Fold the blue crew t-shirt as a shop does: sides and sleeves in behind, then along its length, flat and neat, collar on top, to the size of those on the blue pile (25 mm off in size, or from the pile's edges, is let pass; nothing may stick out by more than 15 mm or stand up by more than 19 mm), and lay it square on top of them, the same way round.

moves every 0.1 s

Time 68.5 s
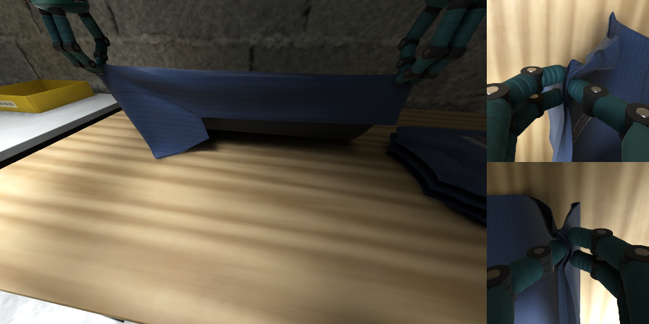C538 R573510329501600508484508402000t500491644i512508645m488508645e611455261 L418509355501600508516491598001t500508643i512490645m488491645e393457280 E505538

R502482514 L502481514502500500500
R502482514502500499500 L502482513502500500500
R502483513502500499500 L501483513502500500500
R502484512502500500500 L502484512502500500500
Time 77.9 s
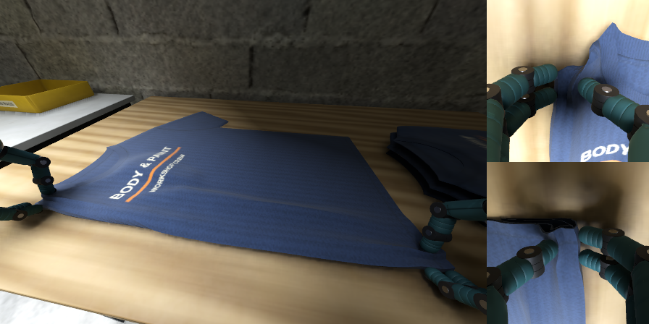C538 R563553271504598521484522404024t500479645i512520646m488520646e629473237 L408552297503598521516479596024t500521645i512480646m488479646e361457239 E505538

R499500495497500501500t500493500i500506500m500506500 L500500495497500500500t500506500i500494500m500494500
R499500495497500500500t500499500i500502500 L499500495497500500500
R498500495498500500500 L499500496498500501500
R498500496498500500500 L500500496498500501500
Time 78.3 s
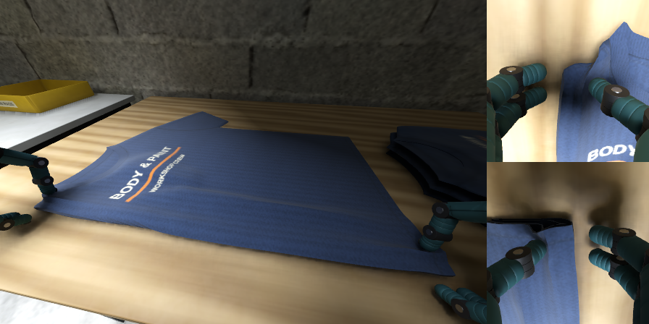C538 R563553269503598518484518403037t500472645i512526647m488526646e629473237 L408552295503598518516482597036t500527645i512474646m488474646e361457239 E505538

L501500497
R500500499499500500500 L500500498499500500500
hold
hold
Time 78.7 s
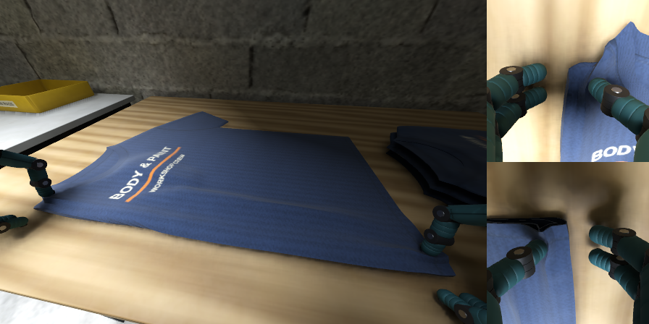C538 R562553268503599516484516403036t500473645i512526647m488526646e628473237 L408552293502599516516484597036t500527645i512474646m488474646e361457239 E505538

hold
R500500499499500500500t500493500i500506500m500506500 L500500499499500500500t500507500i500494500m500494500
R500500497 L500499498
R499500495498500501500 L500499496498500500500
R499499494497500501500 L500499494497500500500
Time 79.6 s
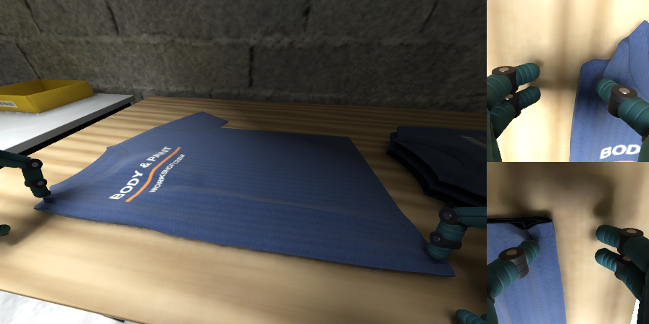C538 R562551265501600508484508402049t500466645i512532647m488532646e629471238 L408550290501600507516493598049t500534645i512468646m488468646e362456239 E505538

R500482502496500501500 L500481503497500500500
R501481504497500500500 L501480504497500501500
R502482508498500500500 L501482509
R502484514 L502484515498500500500
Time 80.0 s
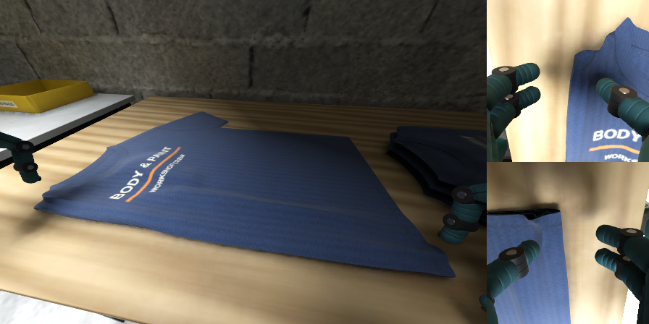C538 R562543267501600504484504401049t500466645i512532647m488532646e629465238 L408541292500600504516496599049t500534645i512468646m488468646e362454240 E505538

R503485521499500500500e497487506 L503485521
R504485528498500500500 L505485527
R505486533 L505486533499500501500
R505488535 L506489536
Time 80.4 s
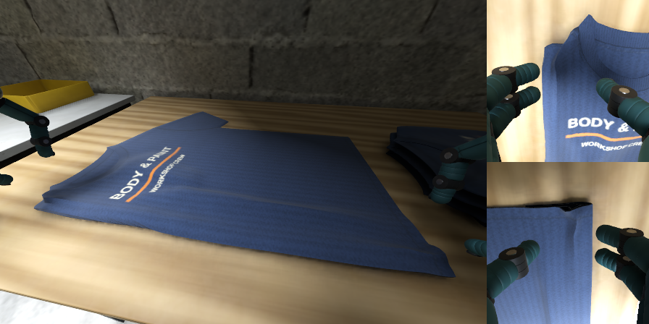C538 R564537278500600502484502401049t500466645i512532647m488532646e627461242 L410535303500600502516498599049t500534645i512468646m488468646e365456247 E505538

R506491536499500500500 L506491537499500500500
R506494536 L506494535499500500500
R505498535 L506498534
R505500533 L505500533e517507524
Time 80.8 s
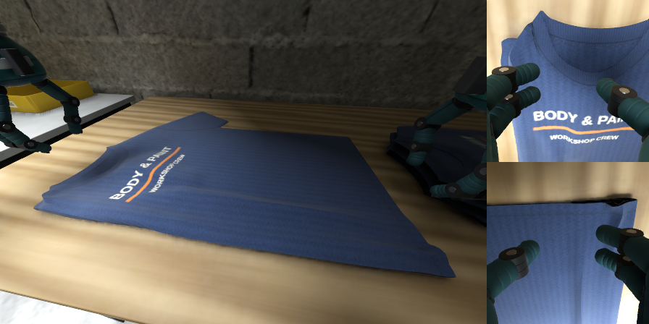C538 R566534294500600500484500401049t500466645i512532647m488532646e623462247 L413532319500600500516500599049t500534645i512468646m488468646e371462258 E505538

R505500532 L505501532
R505500532 L505500532
R504502531500500500500 L505502530
R504502531 L505502531
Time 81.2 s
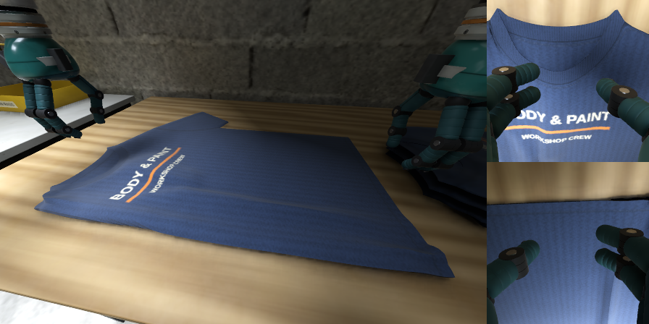C538 R569534308500600500484500401049t500466645i512532647m488532646e618464253 L415533333501600500516500599049t500534645i512468646m488468646e379465268 E505538

R505502530 L505502530501500501500
R505503529 L505503528
R504503528 L504503527
R504504526 L504504527
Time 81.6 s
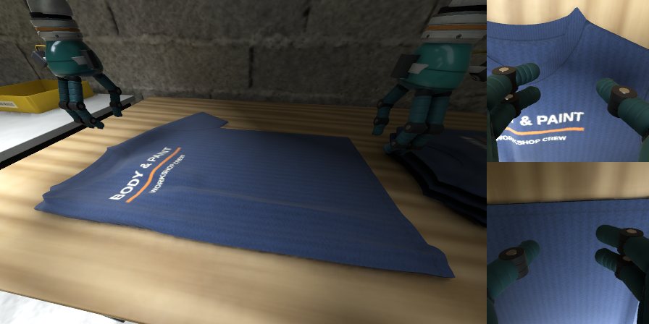C538 R571535320500600500484500401049t500466645i512532647m488532646e613466260 L417534345500600500516500599049t500534645i512468646m488468646e389468277 E505538

R504505524 L504504525
R503505522e487501512 L504504522
R503504520 L503504519
R503504518 L502504517
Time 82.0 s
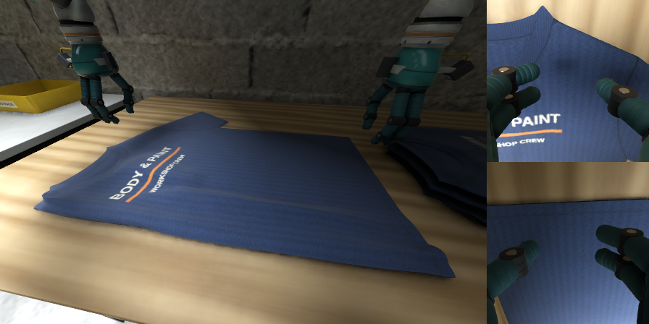C538 R572537330500600500484500401049t500466645i512532647m488532646e607467265 L418536355501600500516500599049t500534645i512468646m488468646e400470284 E505538

R502504515 L502503515
R501503512 L502503512
R501502508 L501502508500501501500
R501501505 L501501505
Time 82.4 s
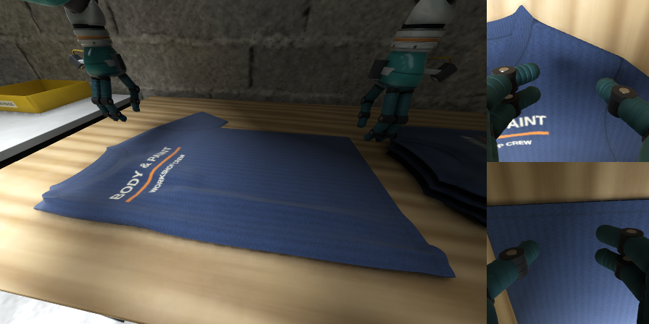C538 R573539335500600500484500401049t500466645i512532647m488532646e603469268 L419537360500600500516500599049t500534645i512468646m488468646e408471287 E505538

hold
hold
hold
hold
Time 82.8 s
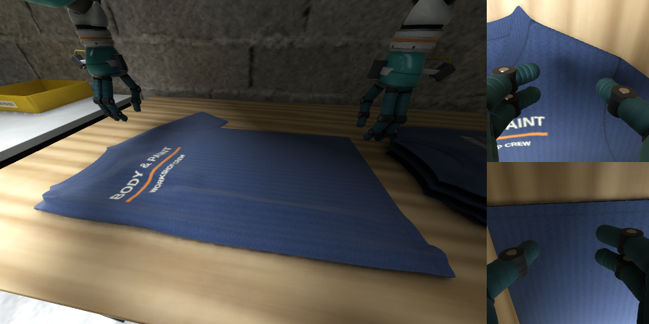C538 R573539336500600500484500401049t500466645i512532647m488532646e602469268 L419537361500600500517500599049t500534645i512468646m488468646e409471288 E505538

R500507500499500500500e501510501 L500507500e497504501
R500519499498500500500e505530503 L500520499498500500500e490512504
R499529497e511547505 L500530498e481522507
R500527499499500500500e513549504 L500528500e475525506
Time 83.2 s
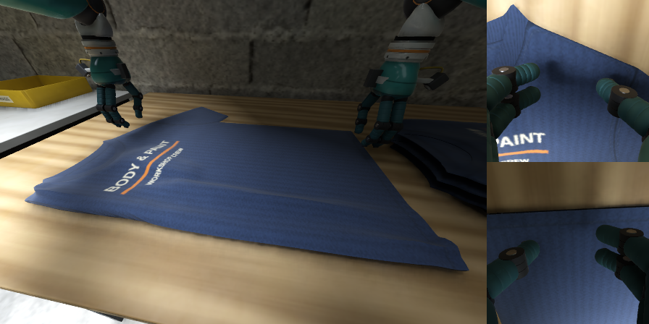C538 R573542335500600497484497401049t500466645i512532647m488532646e604474269 L419541360499600497517503599049t500534645i512468646m488468646e406470290 E505538

R501516502501500500500e512540503 L500516502e476520504
R501509502502500500500e510534503 L500509501e480517503
R501502502502500500500e508527502 L500500502502500499500e484512502
R501494503502500499500e503513501 L500493503e491504500
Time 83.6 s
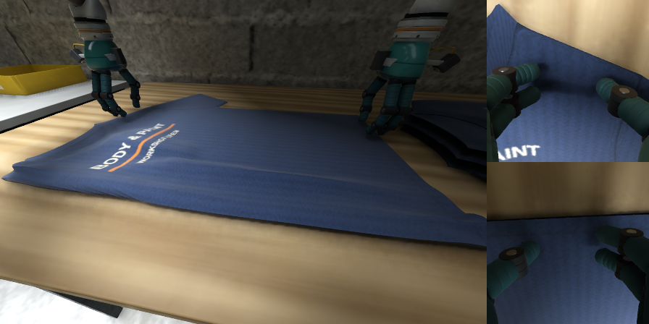C538 R573534337500600500484499401049t500466645i512532647m488532646e609479271 L419532362500600500517500599049t500534645i512468646m488468646e397467292 E505538

L500493502
R500499500500500500500
hold
hold
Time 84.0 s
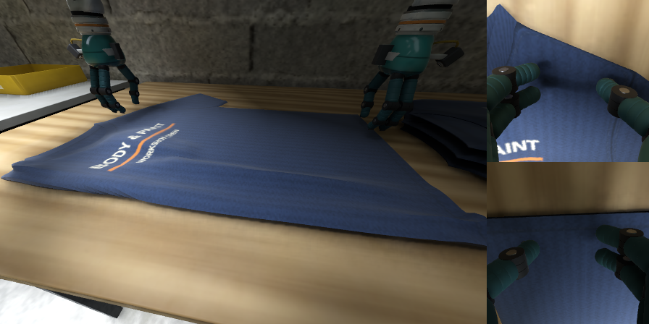C538 R574533337500600500484500401049t500466645i512532647m488532646e609480271 L420532362500600500517500599049t500534645i512468646m488468646e397467292 E505538

R499502500 L500502500
R499503501 L500503501
R500504502 L500504502
R501505503 L499505503
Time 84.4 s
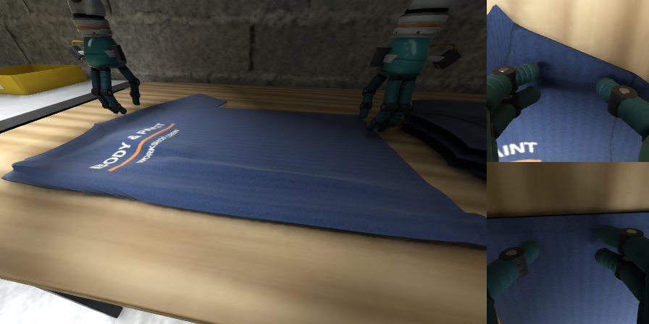C538 R573534338500600500484500401049t500466645i512532647m488532646e608480272 L419533363500600500517500599049t500534645i512468646m488468646e397468292 E505538

R501506503 L499506503
R500506503499500500500 L499506503
R500506503 L499506503
R501505504 L499505504
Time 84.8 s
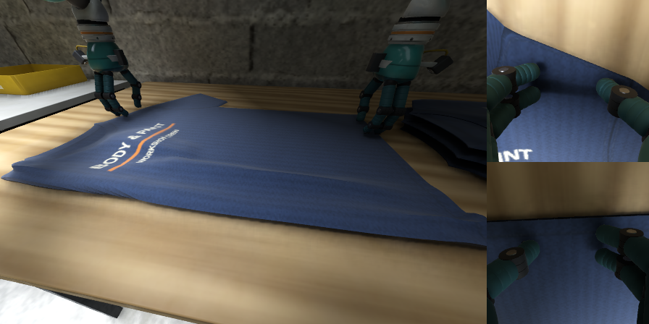C538 R574536339500600499484499401049t500466645i512532647m488532646e607481273 L419535364500600500517500599049t500534645i512468646m488468646e399469293 E505538

R501504503 L500504503
R500503502 L500503502500500501500
hold
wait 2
R500501499 L500501500
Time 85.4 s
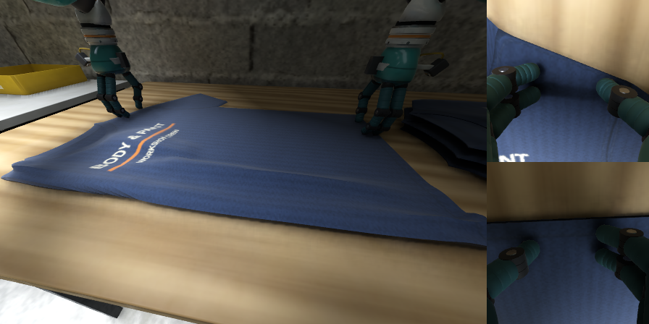C538 R574538340500600499484499401049t500466645i512532647m488532646e606481273 L419536365500600499517501599049t500534645i512468646m488468646e401469294 E505538

R500502499 L500502500
R500503500 L500503500
R500503500 L500503500
R500502500
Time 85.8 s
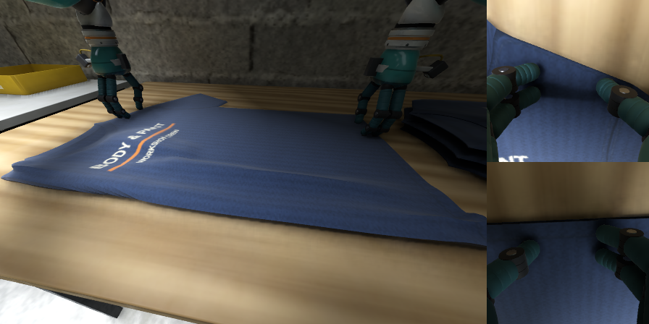C538 R574538340500600499484499401049t500466645i512532647m488532646e606482273 L419537365500600499517501599049t500534645i512468646m488468646e401470294 E505538

hold
hold
R500502500t500505500i500495500m500495500 L500501500t500496500i500505500m500504500
L500502500
Lt500496500m500504500
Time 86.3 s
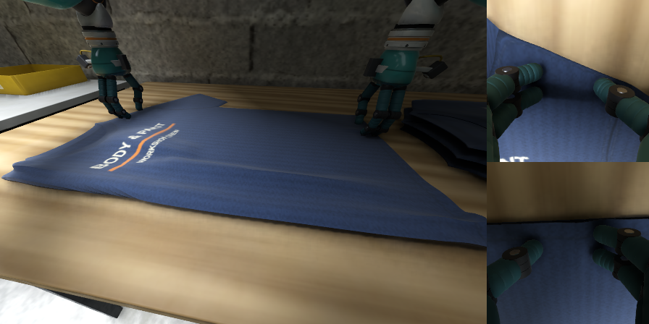C538 R574539340500600499484499401042t500470645i512529646m488529646e606482273 L419537365500600499517501599044t500531645i512471646m488470646e401470294 E505538

Rt500505500i500495500m500495500 Lt500496500i500505500m500504500
R500503501t500505500i500495500 Lt500496500m500504500
Ri500495500m500495500 Lt500496500i500505500m500504500
R501503500500500500500t500505500i500495500 Lt500496500i500504500m500504500
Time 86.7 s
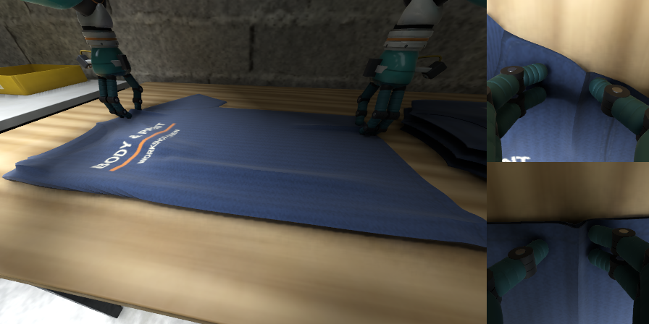C538 R574539340500600499484499401034t500474645i512525646m488525646e606482273 L419537365500600499517501599036t500527645i512475646m488473646e401470294 E505538

R501503500t500504500i500495500m500496500 L500502501t500496500i500504500m500504500
Rt500505500m500496500 Lt500496500i500504500m500504500
Rt500505500i500496500m500496500 Lt500496500i500504500m500504500
Ri500496500m500496500 L500503500t500496500i500504500m500504500
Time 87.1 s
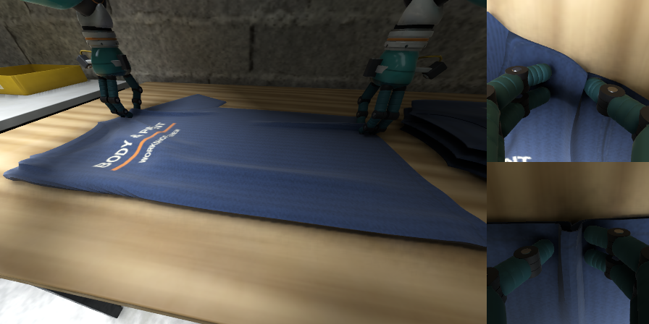C538 R574539340500600499484499401025t500480645i512521646m488522646e606482273 L419537365500600499517501599028t500523645i512478646m488477646e401470294 E505538

Rt500505500i500496500m500496500 Lt500496500i500504500
Rt500505500i500496500m500496500 Lt500496500i500504500m500504500
Ri500496500m500496500 L500503501t500496500i500504500
Rt500505500m500496500 Lt500496500i500504500m500503500
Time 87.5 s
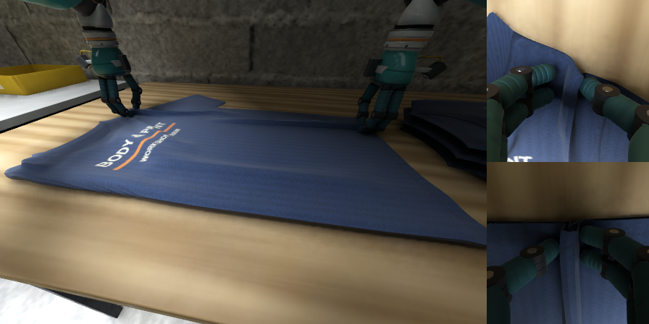C538 R574539340500600499484499401016t500484645i512518646m488518646e606482273 L419537365500600499517501599020t500519645i512482646m488481646e401470294 E505538

Rt500505500i500496500m500496500 Lt500496501i500504501m500503501
Rm500496500 Lt500496501i500504501m500503501
Rt500505500i500496501m500496501 Lt500496500i500505500m500504500
Rt500505500i500496501m500496501 Lt500494500i500506500m500505500
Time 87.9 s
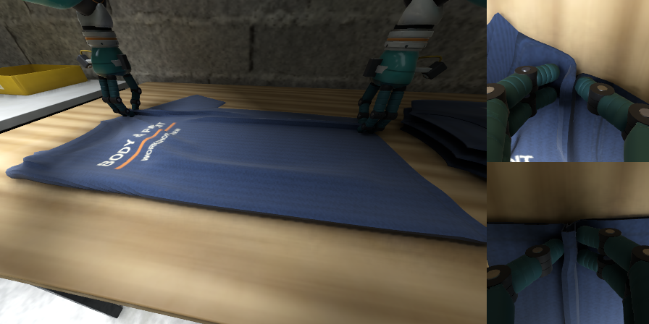C538 R574539340500600499484499401008t500489646i512515646m488515647e606482273 L419537365500600500517501599013t500515646i512485647m488483647e401470294 E505538

Rt500505500i500496500m500496500 Lt500494500i500506500m500505500
Rt500505500i500495500m500494500 Lt500494500i500506500m500505500
Rt500506500i500494500m500494500 Lt500494500i500506500m500505500
Rt500506500m500494500 Lt500494500i500506500m500505500
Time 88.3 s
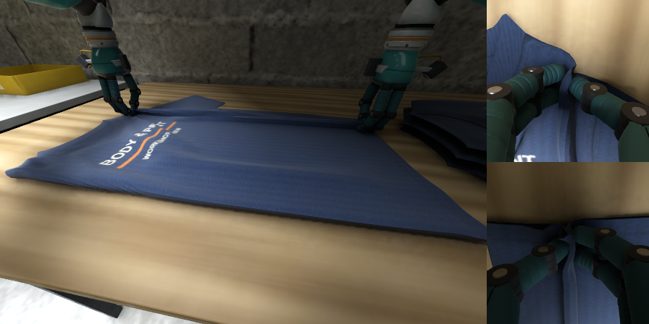C538 R574538340500600499484499401002t500493646i512512647m488512647e606482273 L419537365500600500517501599004t500510646i512489647m488487647e401470294 E505538

Rt500504499i500494499m500493499 Lt500494499i500507499m500505500
Ri500497499m500497499 Lt500498499i500502499m500506500
Rt500513493i500489495m500489495 Lm500506500
Rt500522488i500483492m500483492 Lm500507499
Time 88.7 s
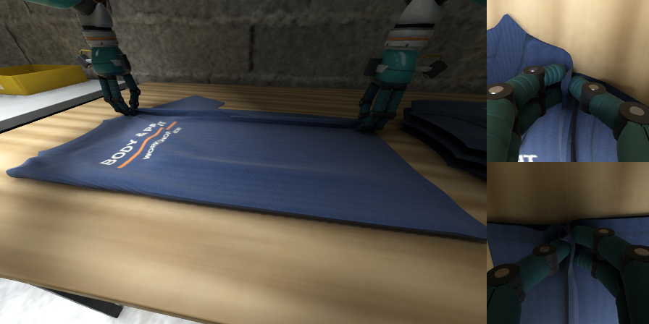C538 R574538340500600499484499401000t500494646i512511647m488510647e606482273 L419537365500600499517501599001t500509647i512490647m488491648e401470294 E505538

Rt500527484i500478490m500478490 Lt500493497i500506498m500505498
Lt500483492i500513495m500511495
Lt500475486i500519491m500517491
Lt500474485i500521490m500519490
Li500520490
hold
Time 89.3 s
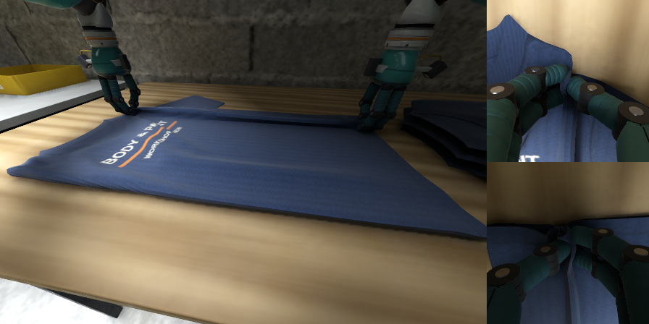C538 R574538340500600499484499401000t500494646i512510647m488510647e606482273 L419537365500600500517500599000t500507646i512492647m488493646e401470294 E505538

hold
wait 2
R501503500 L499502499
R501500499 L499500499
R501497498 L499496498
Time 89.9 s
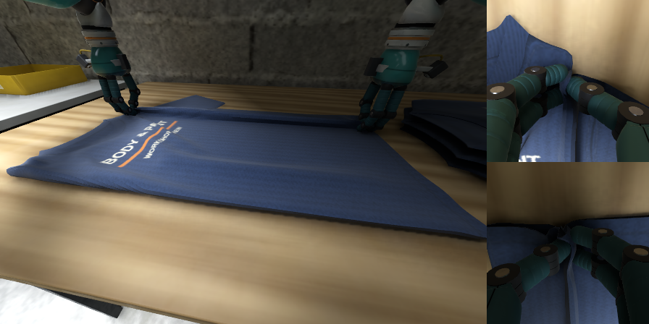C538 R574538340500600499484499401000t500494646i512510647m488510647e606481273 L419537365500600500517501599000t500507646i512492647m488493646e400470294 E505538

R501493497501500500500m500479490 L499491497
R500488496 L498488496
R500486494 L498486494501500499500
R500485492 L498485493
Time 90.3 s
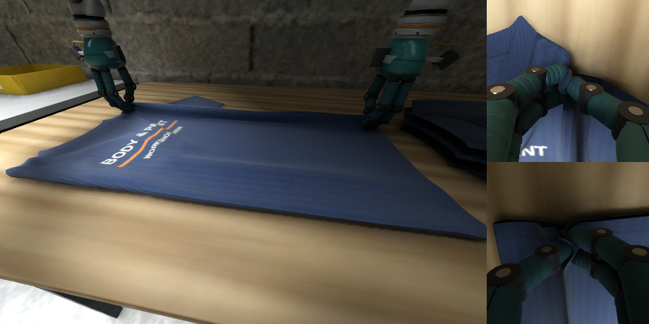C538 R574534338500600500484500401000t500495646i512509647m488509647e609480272 L418532363500600500517500599000t500506645i512492647m488493646e397467292 E505538

R499484490 L498485491
R500484489 L498484490
R499484488 L497484489
R499485487500500500500 L497484487
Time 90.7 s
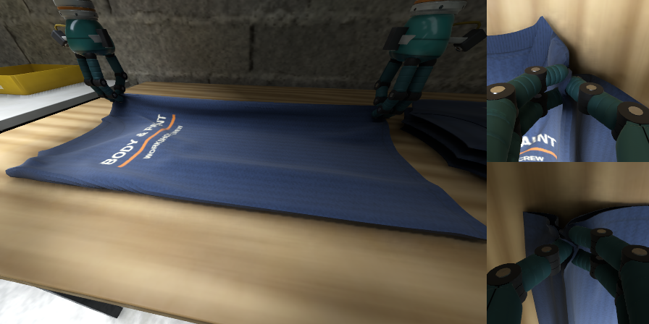C538 R573526333500600500484500401000t500495646i512509647m488509647e612477270 L417525359500600501517499599000t500506645i512492647m488493646e391463289 E505538

R499485487 L497485486
R499487486 L497487486499499500500
R498488486 L498488487
R499490488 L498490488
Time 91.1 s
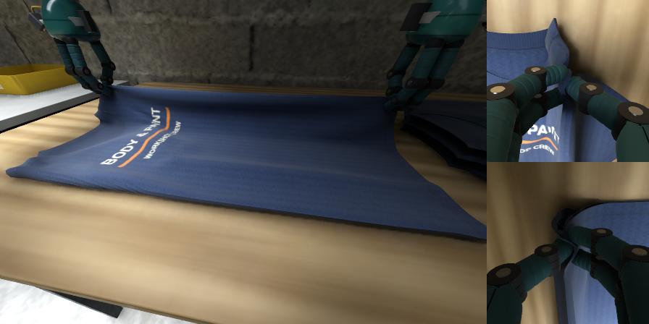C538 R572520327500600501484501401000t500495646i512509647m488509647e615475267 L416519353500600500516500599000t500506645i512492647m488493646e386460285 E505538

R499491490 L498492490
R499494492 L498495493
R499496495 L499497495
R500499498
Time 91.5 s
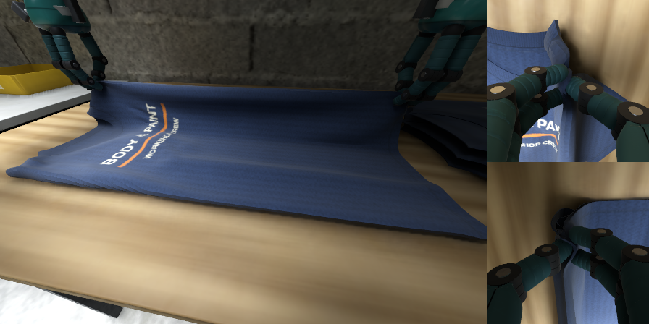C538 R572517324500600501484500401000t500495646i512509647m488509647e617474266 L416516350500600500516500599000t500506645i512492647m488493646e384458282 E505538

hold
hold
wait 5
R500499499 L500499499
R500498498 L499498498
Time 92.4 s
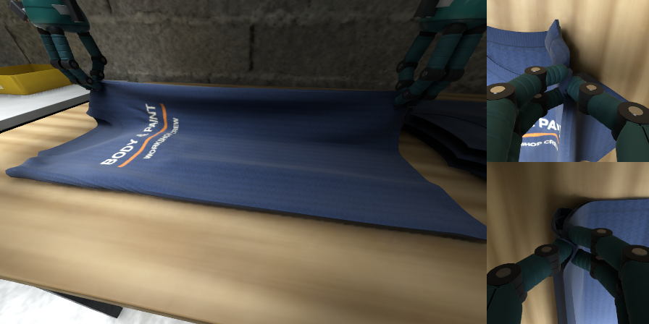C538 R572517323500600500484500401000t500495646i512509647m488509647e617473265 L416516349500600500516500599000t500506645i512492647m488493646e383458282 E505538

R500496496 L499496496
R499495494 L499495494
R499493492e504493497 L499493493
R499492491e505489496 L498491492
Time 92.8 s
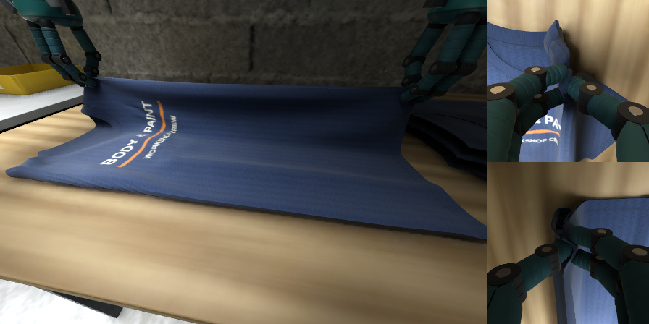C538 R571514321500600500484500401000t500495646i512509647m488509647e618472264 L415513346500600500516500599000t500506645i512492647m488493646e382457281 E505538

R499490490e506486496 L498490490
R499489488e506488496 L498489488
R499488487e505491495 L498488487
R498486487e505491495 L498486487
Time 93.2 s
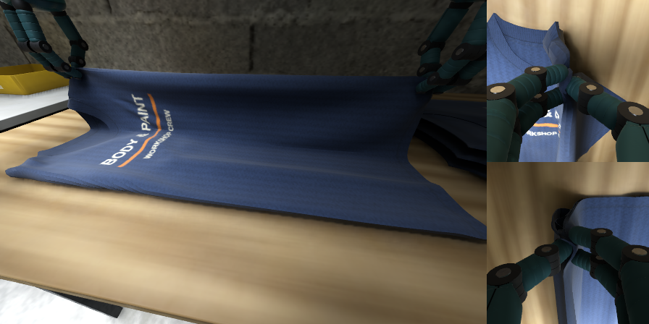C538 R571509315500600501484501401000t500495646i512509647m488509647e621467262 L414508341500600501516499599000t500506645i512492647m488493646e378454277 E505538

R498487485e506487494 L497486486
R498488484e506484494 L497487485
R498483485e505483494 L497483485500500499500
R498484484 L498484484
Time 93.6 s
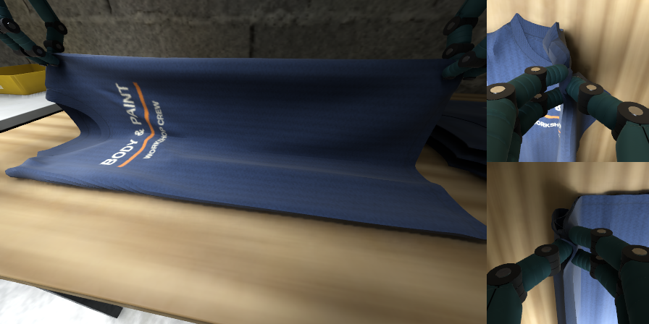C538 R569503309500600501484501401000t500495646i512509647m488509647e623461260 L413501334500600501516499599000t500506645i512492647m488493646e375450272 E505538

R498485483 L497484484
R498485483 L497484484
R498484484 L497484484
R498484484499500499500e504486494 L497484484
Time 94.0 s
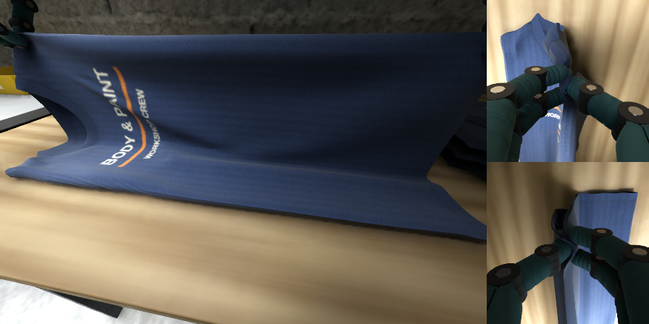C538 R568497302500600501484501401000t500495646i512509647m488509647e625457257 L412495328500600501516499599000t500506645i512492647m488493646e372446266 E505538

R498485484e503480493 L497484484
R498485484 L498485485
R498486485 L498485486
R498487486 L498487486
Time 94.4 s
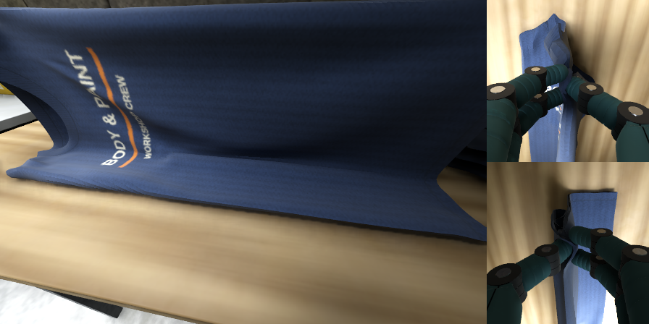C538 R567490295500600500484500401000t500495646i512509647m488509647e626450254 L411488320500600501516500599000t500506645i512492647m488493646e369442261 E505538

R498487487 L498487487
R499488488 L497488488
R499490490 L498489490
R499491491 L498491491
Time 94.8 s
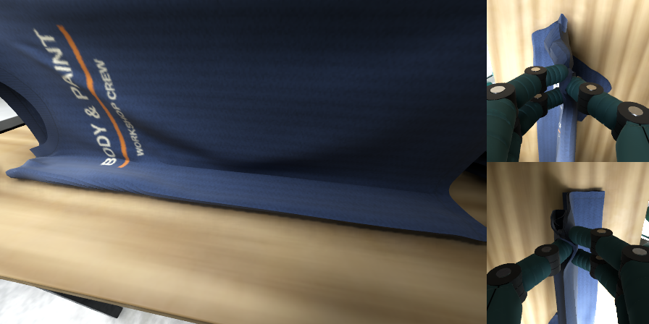C538 R566485290500600500484500401000t500495646i512509647m488509647e627448252 L410483316500600500516500599000t500506645i512492647m488493646e368439257 E505538

R499493492 L499493492
R499494494 L499494494
R500496496 L499495496
R500497497 L499497498
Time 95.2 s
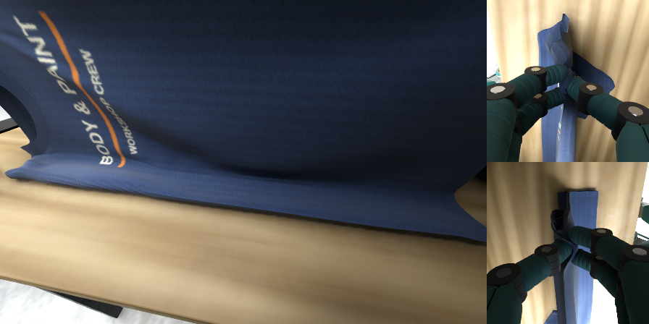C538 R566483287500600500484500401000t500495646i512509647m488509647e627446251 L410481313500600500516500599000t500506645i512492647m488493646e367438254 E505538

hold
hold
hold
hold
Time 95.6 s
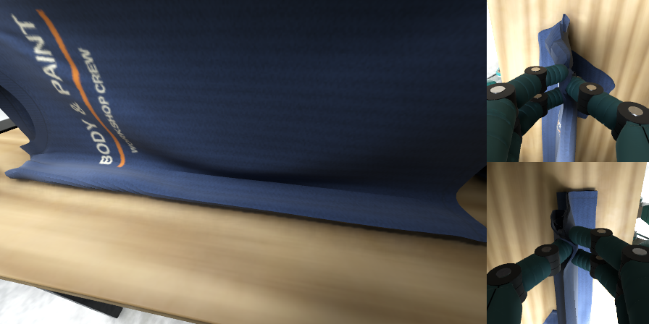C538 R566483287500600500484500401000t500495646i512509647m488509647e627446251 L410481313500600500516500599000t500506645i512492647m488493646e367438254 E505538

hold
hold
hold
hold
hold
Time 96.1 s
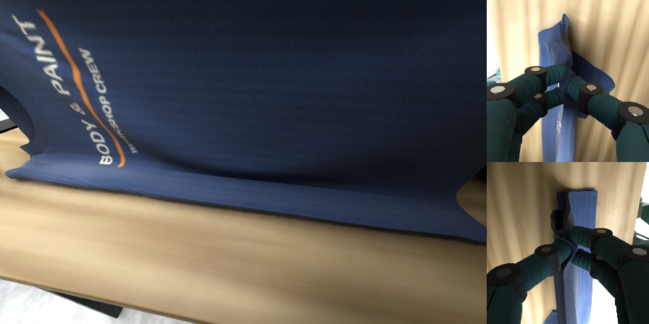C538 R566483287500600500484500401000t500495646i512509647m488509647e627446251 L410481313500600500516500599000t500506645i512492647m488493646e367438254 E505538

hold
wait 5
L500499499
hold
R500498499 L499498499
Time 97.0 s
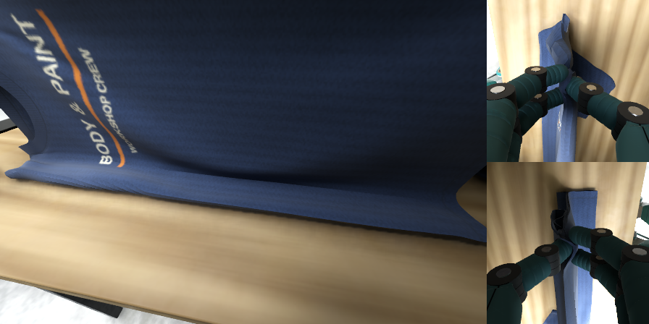C538 R566483287500600500484500401000t500495646i512509647m488509647e627446251 L410481313500600500516500599000t500506645i512492647m488493646e367438254 E505538

R500497498 L499497499
R500495497 L499495497
R500494496 L499494496
R500493495 L499493495
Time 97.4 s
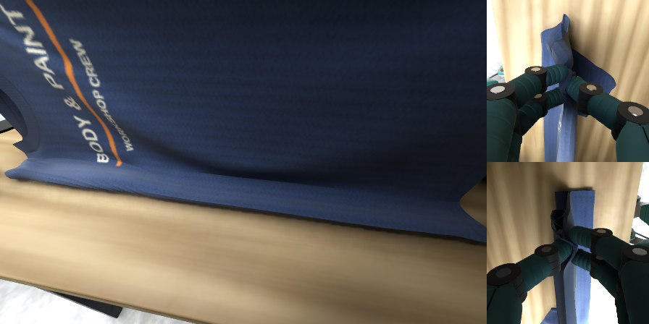C538 R566480286500600500484500401000t500495646i512509647m488509647e627445251 L409479311500600500516500599000t500506645i512492647m488493646e367437253 E505538

R500493495 L500493495
R500494496 L500494496
R500496497 L499496498
R500499500 L499499500
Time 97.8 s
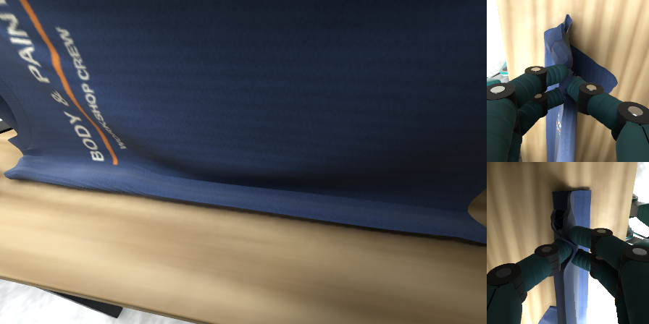C538 R566478284500600500484500401000t500495646i512509647m488509647e627444250 L409477310500600500516500599000t500506645i512492647m488493646e367436252 E505538

R500501502 L500501502
R501504504 L501504504499500500500
R501506506499500500500 L501506506
R501508508 L501509508499500500500
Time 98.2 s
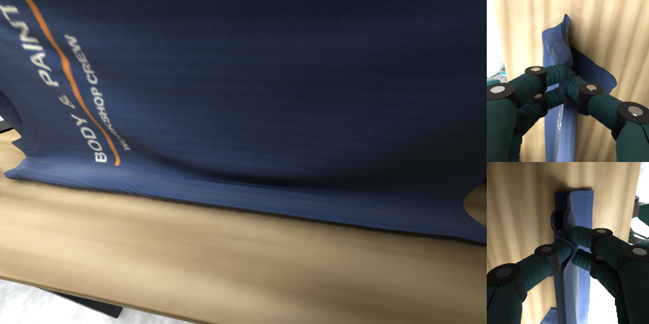C538 R566480286500600499484499401000t500495646i512509647m488509647e627445251 L410478312500600499516501599000t500506645i512492647m488493646e367437254 E505538

R501510509499500500500 L501510509499500500500
R502511510 L501511510499500500500
R502512511499500500500 L502513512499500500500
R502513513498500501500 L502514513499500501500
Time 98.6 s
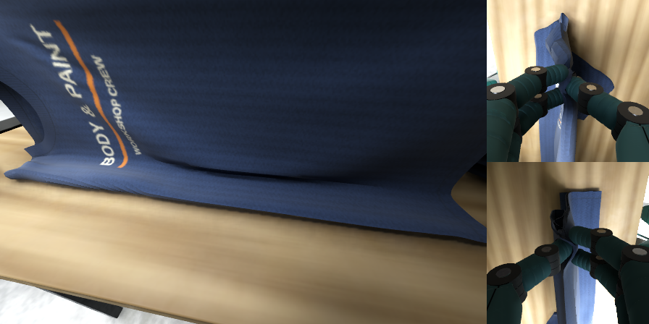C538 R566485291500600497484497401000t500495646i512509647m488509647e627448253 L410484317500600497516503599000t500506645i512492647m488493646e368440258 E505538

R502515514 L502515514498500501500
R503516515499500500500 L502515514
R503516515499500500500 L502516514499500500500
R502516515498500500500e497506506 L502517515498500500500
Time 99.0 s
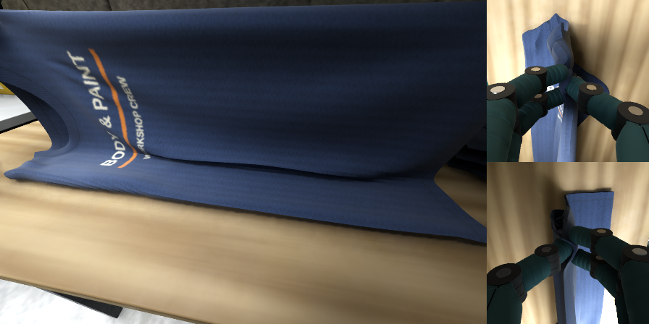C538 R568492297499600495484494401000t500495646i512509647m488509647e625452256 L411491323499600495516505599000t500506645i512492647m488493646e371444264 E505538

R502516516498500500500 L502517516498500501500
R502515516 L502516515
R503516515499500500500 L502516515499500501500
R503515514499500500500 L503515514498500500500
